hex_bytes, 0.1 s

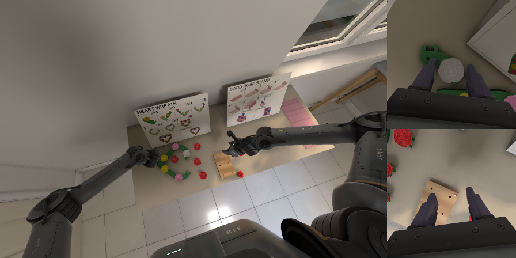R 207 785 183, -23 96 19, 64 0 77, 57. L -259 860 148, -23 94 25, 73 0 68, 58. Base. Camera 893, 0 93 36, 100 0 0

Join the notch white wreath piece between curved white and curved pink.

800800800800800800661800800800800800800BBF800800800
